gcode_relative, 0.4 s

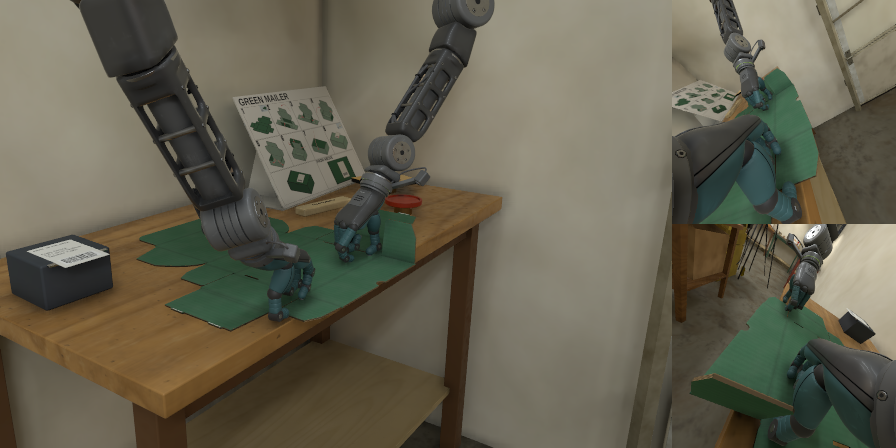R -63 -73 -2, -1 0 -100, 17 99 0, 24, tips 16 19 106, 17 73 106, 6 44 74, -10 40 66. L -101 176 1, 3 -13 -99, -16 98 -13, 28, tips 17 -16 108, 16 -75 108, 6 -44 74, -10 -40 66. Base. Camera -665 870 419, 55 -78 -30, -82 -57 1

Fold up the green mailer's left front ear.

T1 G91 G1 X0.0 Y0.0 Z0.0 A0.0 B0.0 C0.0 S27.6
T1 M100 (index) 0.0 0.8 1.1
T2 G91 G1 X0.5 Y-4.4 Z14.0 A-5.4 B-0.8 C0.0 S15.3
T2 M100 (thumb) -0.1 -2.2 -1.3
